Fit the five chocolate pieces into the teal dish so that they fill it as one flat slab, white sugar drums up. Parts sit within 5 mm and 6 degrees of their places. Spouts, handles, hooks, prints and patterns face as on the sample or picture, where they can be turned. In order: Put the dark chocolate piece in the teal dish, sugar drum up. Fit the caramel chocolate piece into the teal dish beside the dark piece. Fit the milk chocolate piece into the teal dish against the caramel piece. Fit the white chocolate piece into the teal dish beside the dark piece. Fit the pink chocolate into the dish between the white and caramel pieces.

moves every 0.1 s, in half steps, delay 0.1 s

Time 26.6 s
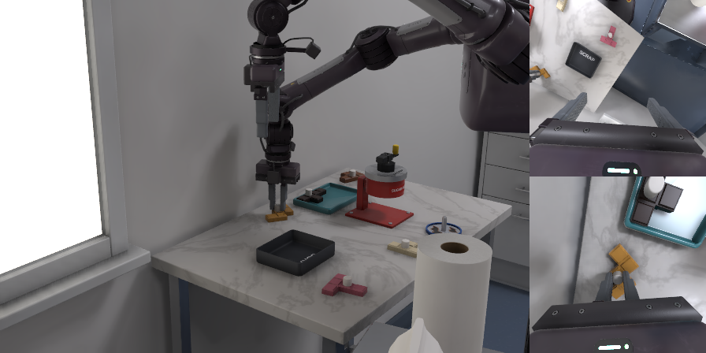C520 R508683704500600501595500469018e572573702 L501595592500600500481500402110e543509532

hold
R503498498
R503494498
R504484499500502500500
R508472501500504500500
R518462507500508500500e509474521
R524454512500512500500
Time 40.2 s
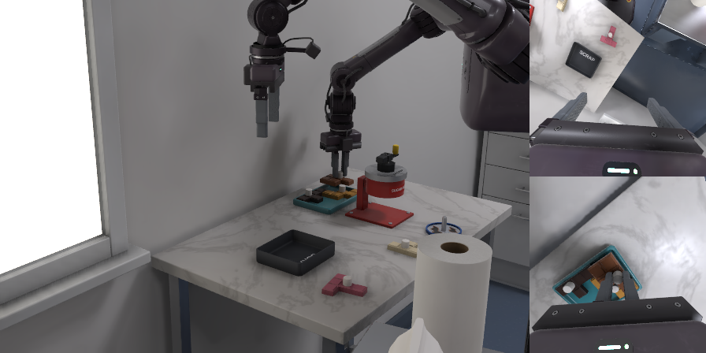C520 R554675746500600500593500536018e610558730 L501595593500600500481500402110e543509532

R500516497
R503514498
R503512498
R500510497
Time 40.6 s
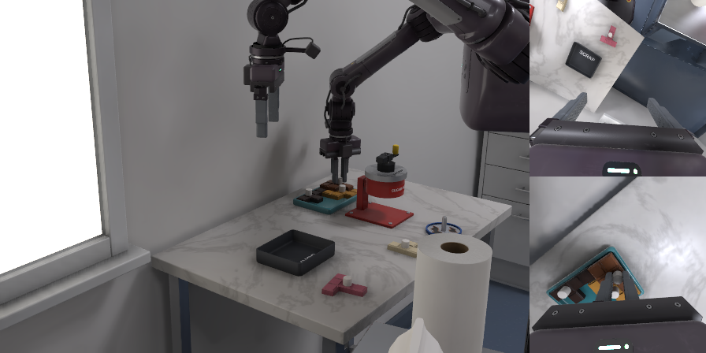C520 R554679746500600500593500537018e608560730 L501595593500600500481500402110e543509532

R502508499
hold
hold
R503500498500500500510
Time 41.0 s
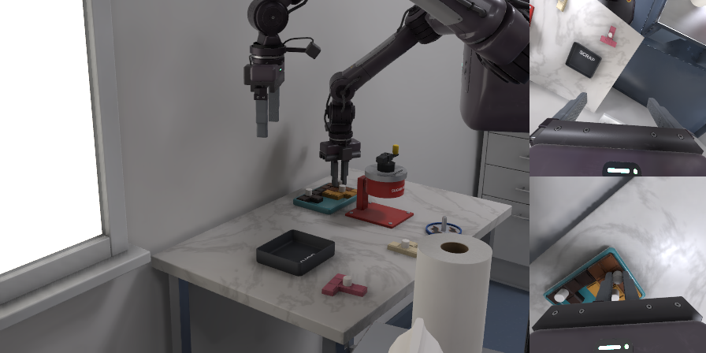C520 R554680746500600500593500537018e607560729 L501595592500600500481500402110e543509532

hold
hold
hold
hold
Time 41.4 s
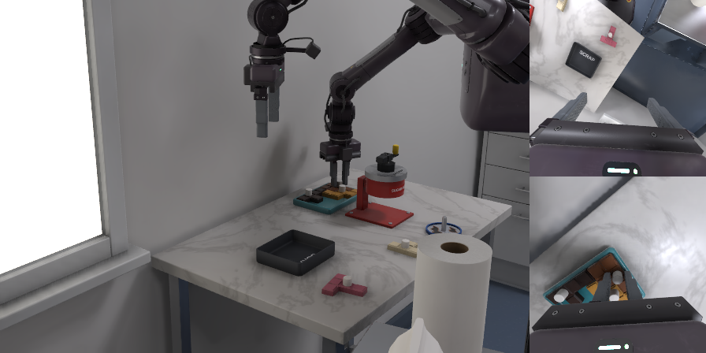C520 R554681746500600500593500537028e607561729 L501595593500600500481500402110e543509532

hold
hold
hold
R500484497
R500470497500500500508
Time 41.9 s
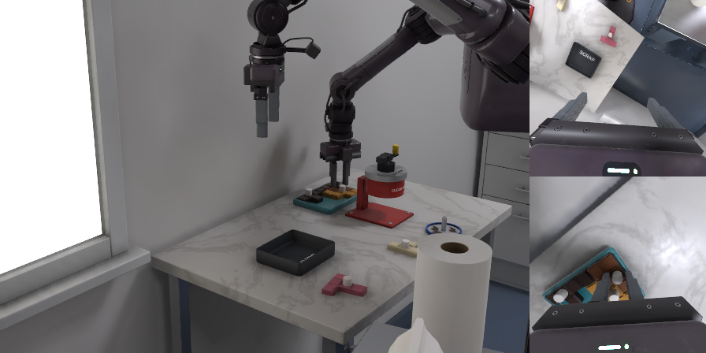C520 R554680746500600500593500537028e608560729 L501595592500600500481500402110e543509532

R502464496
R500462493
R498466484
R491474472
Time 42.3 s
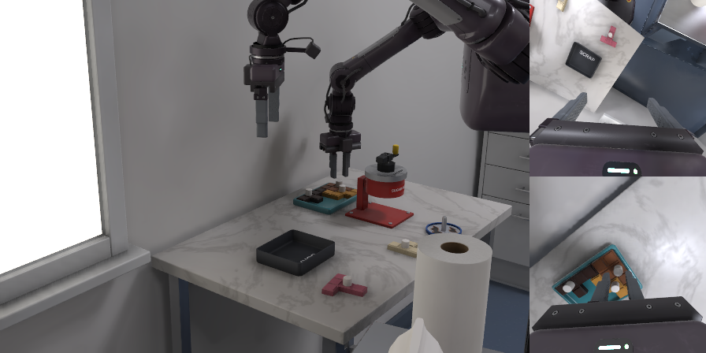C520 R553672745500600500593500537036e611557731 L501595593500600500481500402110e543509532

R484484457
R478490441500498500500
R473494425
R470496412500496500500e465502491
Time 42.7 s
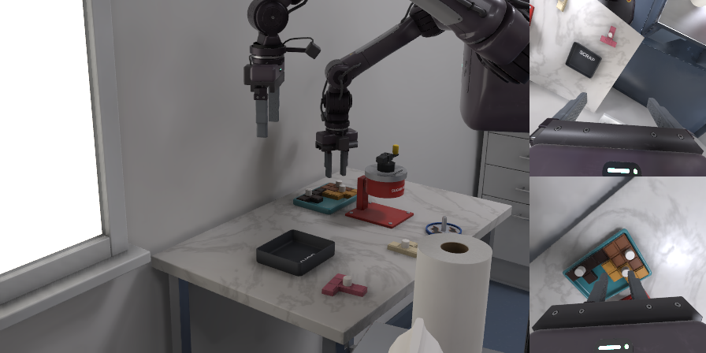C520 R548670733500600500593500538036e609557730 L501595593500600500481500402110e543509532

R470498405e456502489
R469498400501496502500
R475498398500494500500
R484498397500494500500
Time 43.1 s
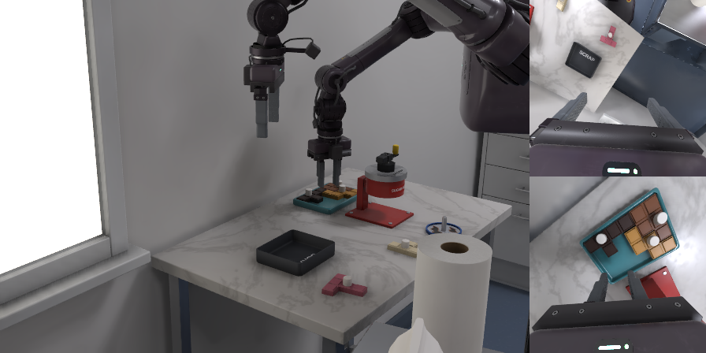C520 R542670711500600500591500541036e601558728 L501595592500600500481500402110e544509532

R492498395500494500500
R504498396500492500500
R519500397500492500500
R530498398500492500500e469508483
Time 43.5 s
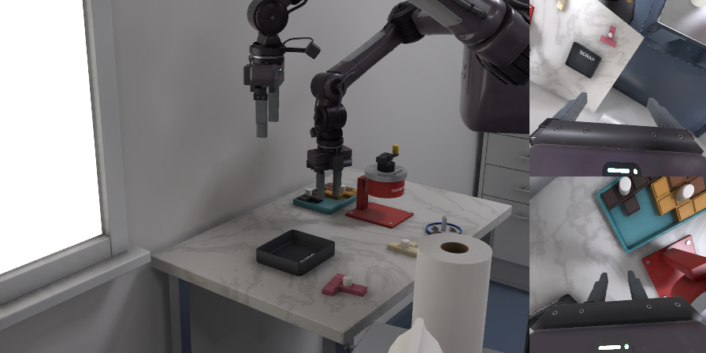C520 R543670688500600500589500546036e594561724 L501595592500600500481500402110e543509532

R542498404500492500500e472508484
R555500410500492500500e480512487
R565500417500492500500e484514489
R571498422500494500500
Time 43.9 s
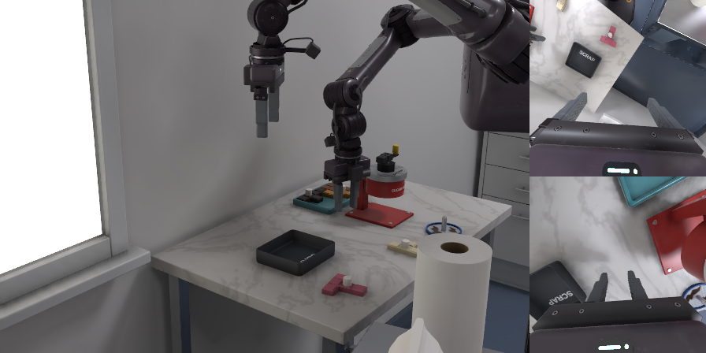C520 R554670668500600500586500552036e590563721 L501595592500600500481500402110e543509532

R578500427500494500500
R579502432
R578504437499496498500
R573506444499496498500
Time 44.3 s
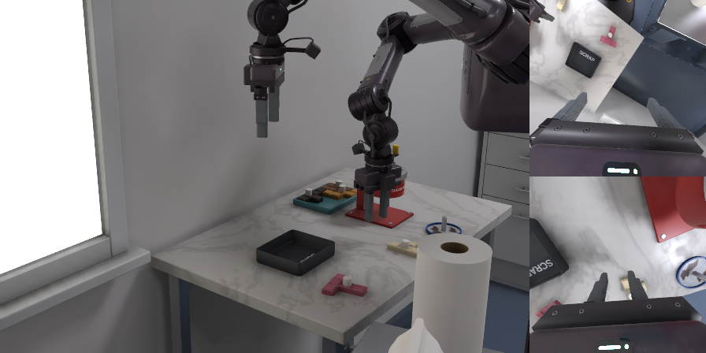C520 R571670654500600500584500555036e587568718 L501595592500600500481500402110e543509532

R560510454e480524477
R549512462500498500500e480522477
R535512473
R521512484
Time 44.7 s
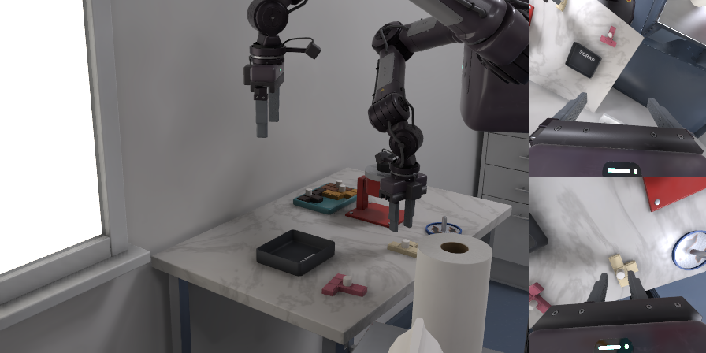C520 R582673645500600500583500556036e584574714 L501595592500600500481500402110e543509532

R510508493
R506504498
hold
R502500499
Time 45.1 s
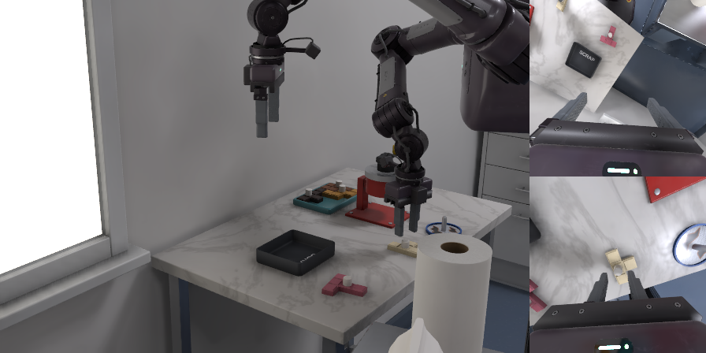C520 R584674644500600500583500556036e584575713 L501595592500600500481500402110e543509532

hold
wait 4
R501500502
hold
hold
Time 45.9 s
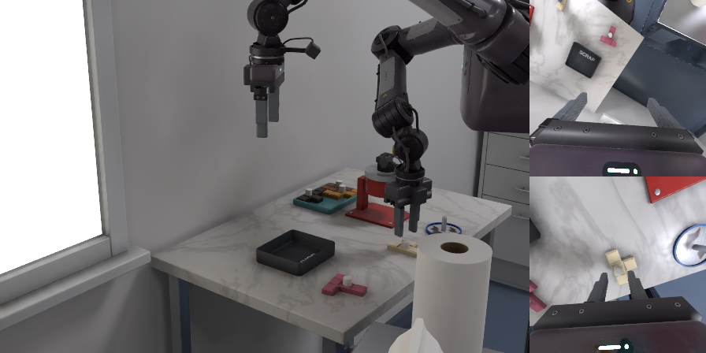C520 R583675645500600500583500556036e584575713 L501595592500600500481500402110e543509532

hold
R503508500
R503520500
R503528500
R502530499500498500479
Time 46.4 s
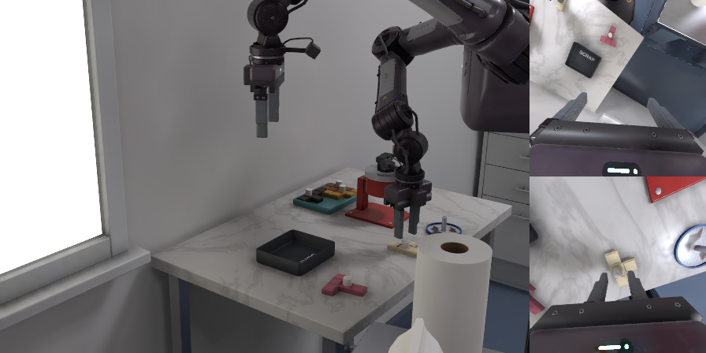C520 R584678645500600500583500556036e584577713 L501595592500600500481500402110e543509532

R502526499
R502518499
R503510500
hold
